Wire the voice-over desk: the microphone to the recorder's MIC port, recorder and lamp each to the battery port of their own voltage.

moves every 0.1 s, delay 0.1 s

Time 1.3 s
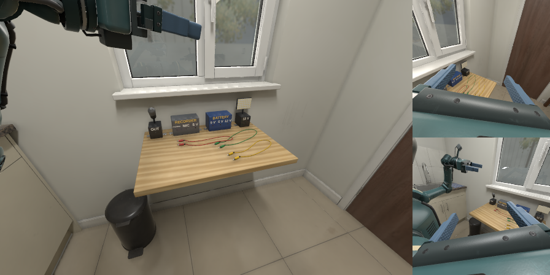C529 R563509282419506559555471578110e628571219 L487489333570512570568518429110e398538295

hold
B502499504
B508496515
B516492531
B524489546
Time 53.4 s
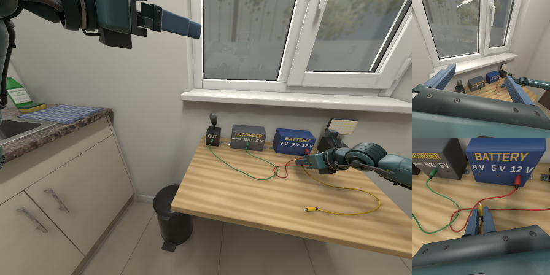C529 R596595367490568573599500513010e629551259 L487488333570512570568518429110e398538295

R514499525501526500500
R510503521500519500500
R506505517500511500500
R503504510
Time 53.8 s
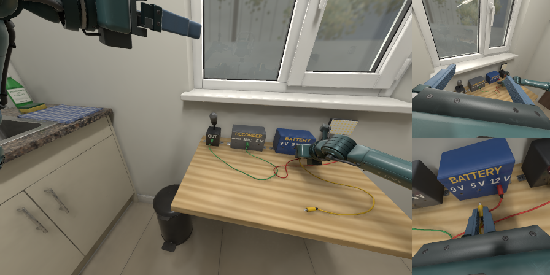C529 R600595376512567573599500483010e625553268 L487489333570512570568518429110e398538295

hold
hold
hold
R501500501
R501499503
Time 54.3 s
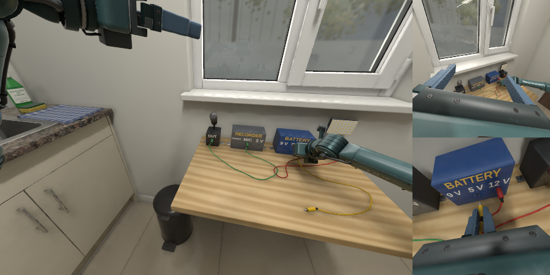C529 R601596378515567573598500480010e624554270 L487489333570512570568518429110e398538295

R501498504
R501498505
R501499505
R500499505
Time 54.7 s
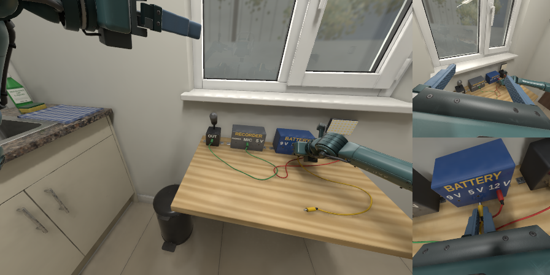C529 R602596380515567573598500480010e623554271 L487489333570512570568518429110e398538295

R500499505
R501499505
R501499505
R501499505
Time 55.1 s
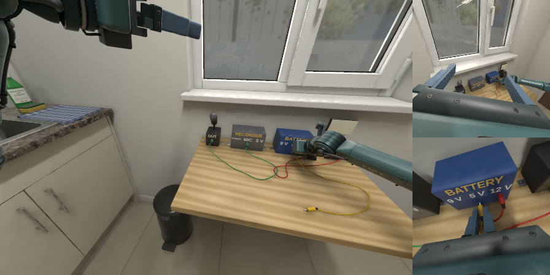C529 R602595382515567573598500480010e622555273 L487489333570512570568518429110e398538295

R501500505
R501500505
R501500505
R501499505
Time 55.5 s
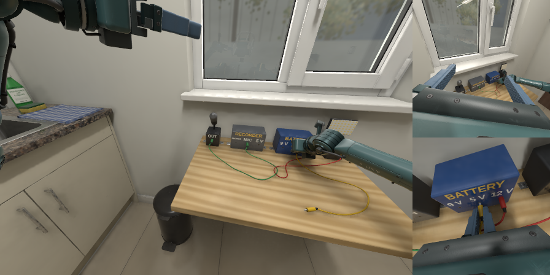C529 R602595384515567573598500480010e621555274 L487489333570512570568518429110e398538295

R501500506
R502499507
R502499508
R502499509502500500500
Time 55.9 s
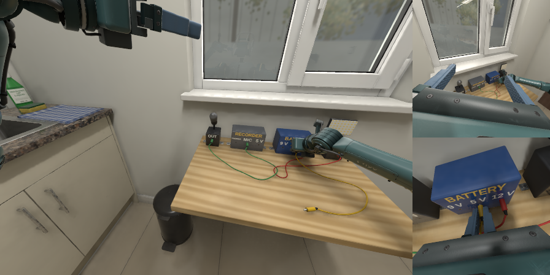C529 R603595386515568572598500480010e620555276 L487488333570511570568518429110e398538295

R502499508
hold
hold
R501500504
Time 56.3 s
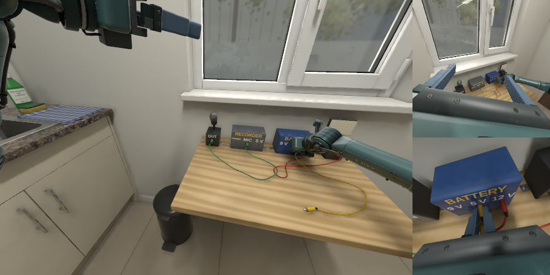C529 R603595387514568572598500480010e620555277 L487488333570511570568518429110e398538295

R501500501502500499500
R500501499
R500501498
hold
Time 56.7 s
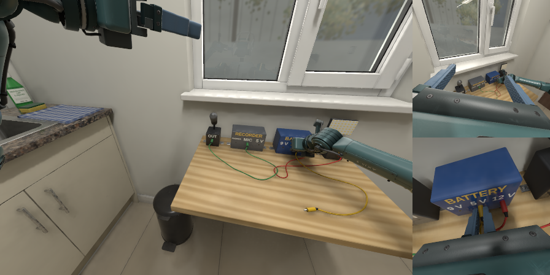C529 R603595386515567573598500480010e620555275 L487489333570512570568518429110e398538295

hold
R500501499499500500516
Re500496501
hold
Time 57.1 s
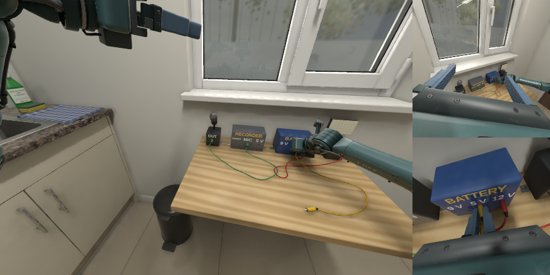C529 R603595386515567573598500480013e620555276 L487489333570512570568518429110e398538295

hold
R500501500
hold
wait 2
R499492495
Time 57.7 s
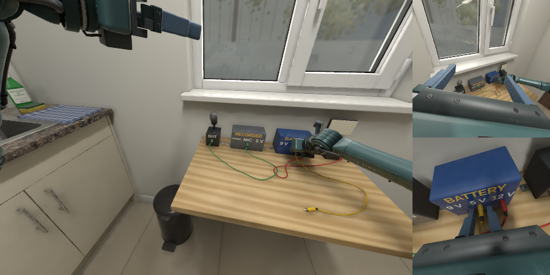C529 R603596386515567573598500480026e620555276 L487489333570512570568518429110e398538295

R498485488500498500500
R496484477500490500500
R493490468500481500500
R493496463500475500500
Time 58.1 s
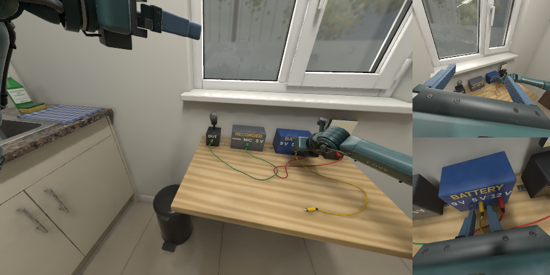C529 R602591381511567573599500486026e624552271 L487489333570512570568518429110e398538295

R492501462499472500500
R491503463499471501500
R491503464500471501500
R492502465501471501500
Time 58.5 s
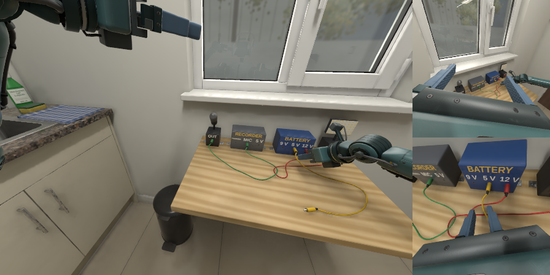C529 R598591363479568571596500529026e632548251 L487489333570512570568518429110e398538295

R493502465500471500500
R494502465500472500500
R493501464500472501500
R493501463500472501500
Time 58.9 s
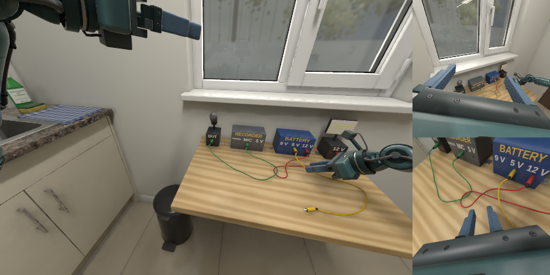C529 R596592350456568559580500560026e633546244 L487489333570512570568518429110e398538295

R494502463501471501500
R495502462501471500500
R495502461500472500500
R496503460500474500500
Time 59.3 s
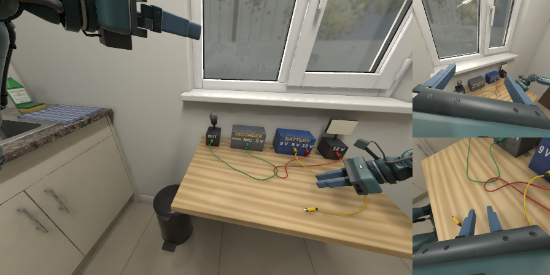C529 R593593334436567536549500587026e634544240 L487489333570512570568518429110e398538295

R495506462500475500500
R491510474500480500500
R490512488500486500500
R493509496
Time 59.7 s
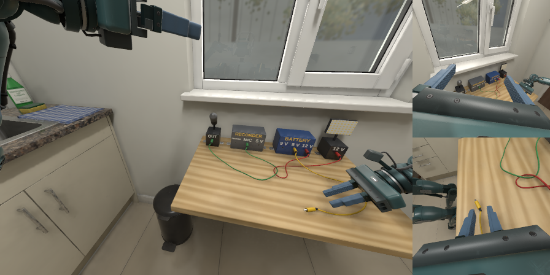C529 R590596318427567510514500599026e634544240 L487489333570512570568518429110e398538295

hold
hold
hold
R495504502
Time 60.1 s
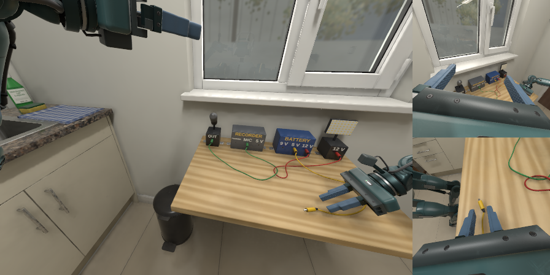C529 R589597318427567508510500599026e634545240 L487489333570512570568518429110e398538295

R489509503
R485514502
R485515502500501500500
R490514502
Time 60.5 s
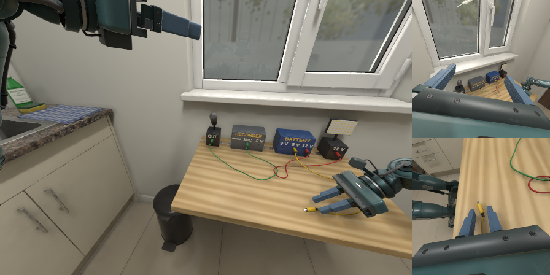C529 R584601319427568508510500599026e634546242 L487489333570512570568518429110e398538295

R495510501
R498505501
R499503500
hold
R499503500500500500473
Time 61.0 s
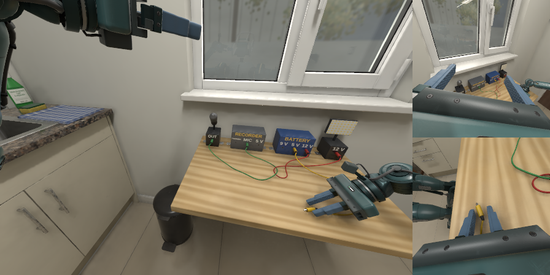C529 R582604319427567508511500599026e633547243 L487489333570512570568518429110e398538295

hold
hold
hold
hold
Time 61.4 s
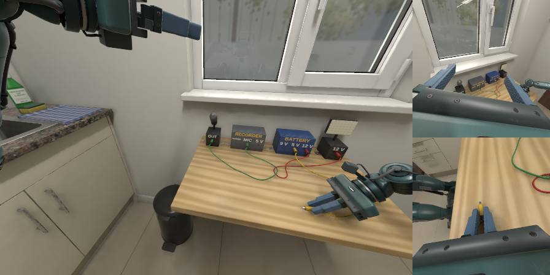C529 R582604319426567508511500599011e634547244 L487489333570512570568518429110e398538295

hold
R499493501
R498485504500502499500
R493481517500511500500
R488484531500520500500
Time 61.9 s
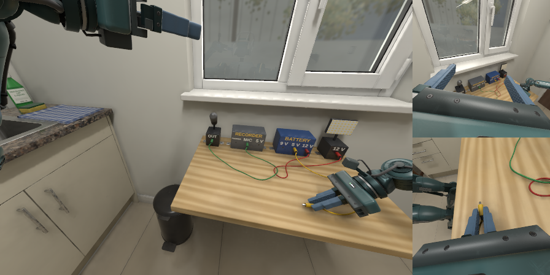C529 R581600321427568511514500599010e634546243 L487489333570512570568518429110e398538295

R485491539499525500500
R485496541499527500500
R487498539500529499500
R488499537500529499500e498502513
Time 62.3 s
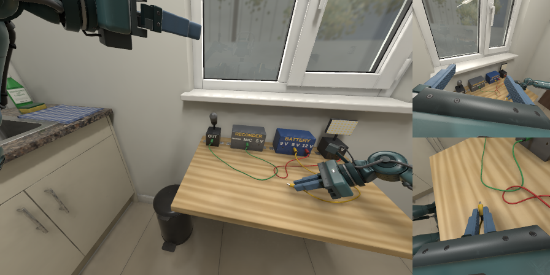C529 R575597339438568539554500584010e633548247 L487489333570512570568518429110e398538295

R489499535500528500500e497500516
R491498534500528500500
R492499533500528499500
R491499532500528499500
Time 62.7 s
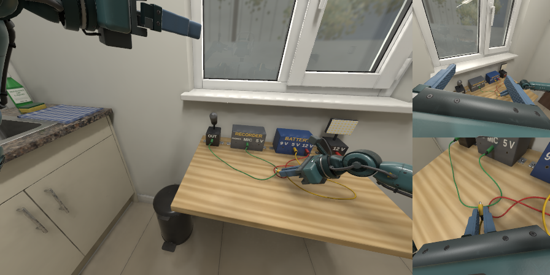C529 R570596352455568558579500561010e631548253 L487488333570512570568518429110e398538295

R492498533501528500500
R492497534501529500500
R492498535501529500500
R491498535501529500500
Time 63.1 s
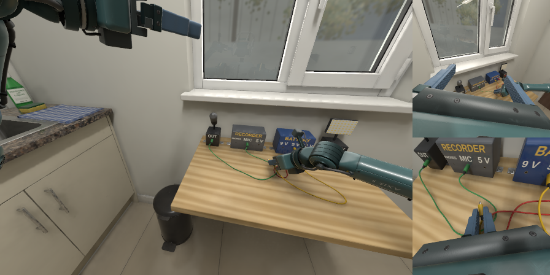C529 R566595366481568571597500525010e626552267 L487488333570512570568518429110e398538295

R490498535500528500500
R490498536500527500500
R494501531500520500500
R499505523500512500500
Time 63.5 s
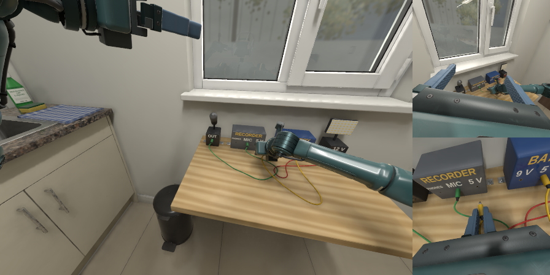C529 R562594381510567573599500487010e611557286 L487489333570512570568518429110e398538295

R502505513500506500500
hold
hold
hold
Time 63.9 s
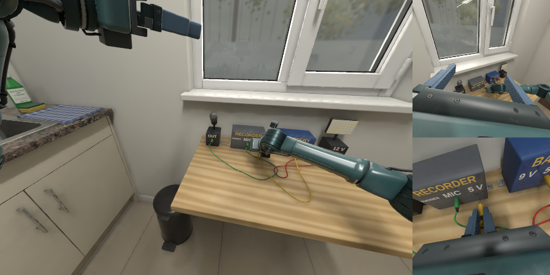C529 R562596386516567572598500479010e605558292 L487488333570512570568518429110e398538295

hold
R500500502
R501500504500499500500
R501499505
R501499505
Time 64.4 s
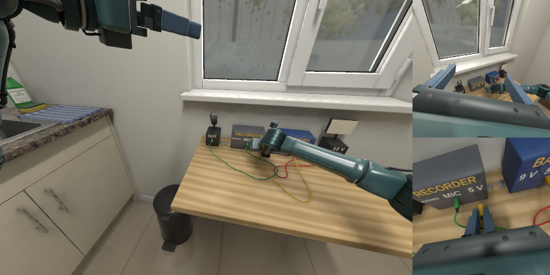C529 R562596387515567572598500480010e605558292 L487488333570512570568518429110e398538295

R501499505
R501499505500499500500
R501499506
R501500506
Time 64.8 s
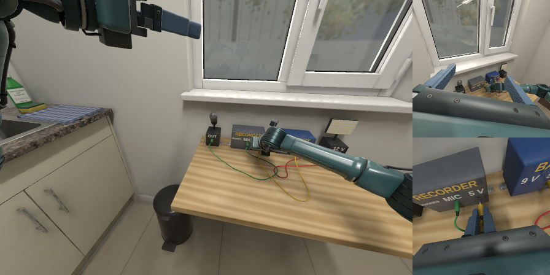C529 R563596389515567572598500480010e604558293 L487489333570512570568518429110e398538295

R500500505
R501500505
R501499505
R501499505
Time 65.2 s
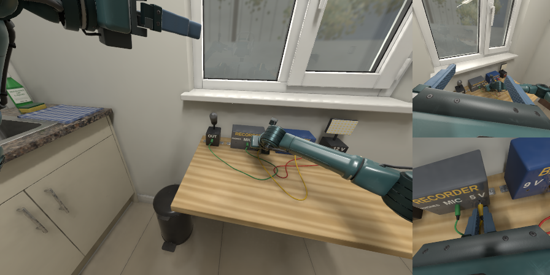C529 R563595392514567573598500481010e602558294 L487488333570512570568518429110e398538295

R501500506
R502500507501500500500
R502501507
R503500508
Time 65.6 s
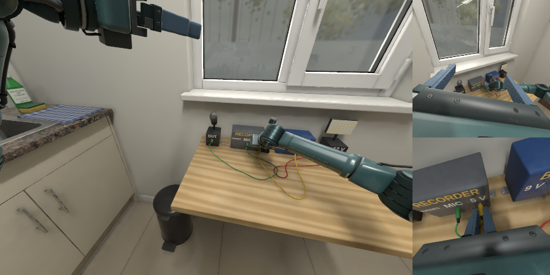C529 R563595393514567572598500481010e602558295 L487488333570511570568518429110e398538295

R503500509
R503500509
R503500509502500500500
hold
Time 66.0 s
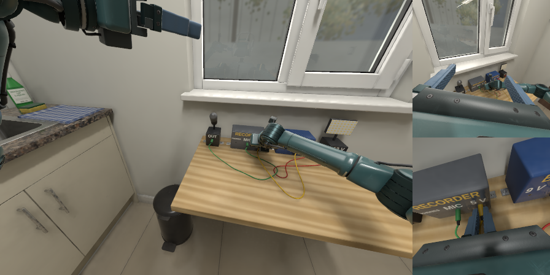C529 R564595395514568572598500481010e601558296 L487488333570511570568518429110e398538295

hold
R502501505
R502501502502500500500
R501501500
R500501499
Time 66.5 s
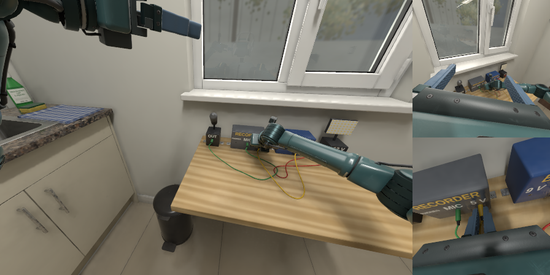C529 R564595394514567573598500481010e602558295 L487488333570512570568518429110e398538295

R500501498
hold
hold
R500501499499500500515
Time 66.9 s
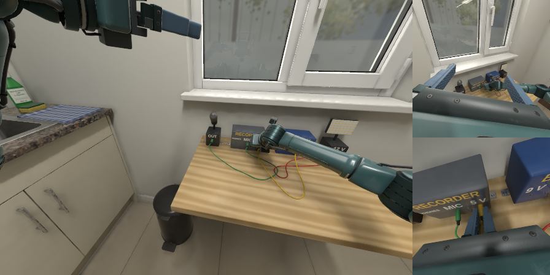C529 R564595394514567573598500481010e602558294 L487489333570512570568518429110e398538295

R500501500
hold
R500500500
hold
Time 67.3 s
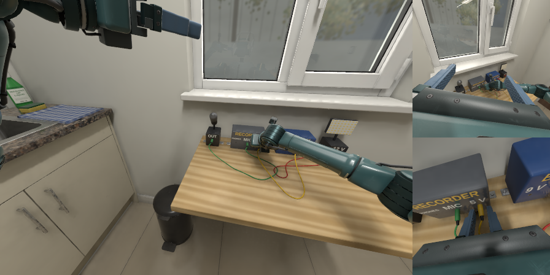C529 R564595394514567573598500481025e602558294 L487488333570512570568518429110e398538295

hold
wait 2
R499494496
R498487491e506490498
R497477484e510488495
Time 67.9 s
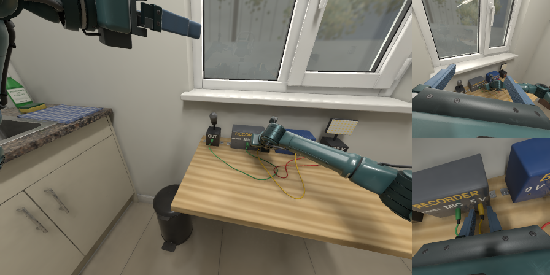C529 R563594393514567573598500481025e602558294 L487489333570512570568518429110e398538295

R496471478e512487493
R495466473e512488492
R494465471e512486492
R494467471e510488493
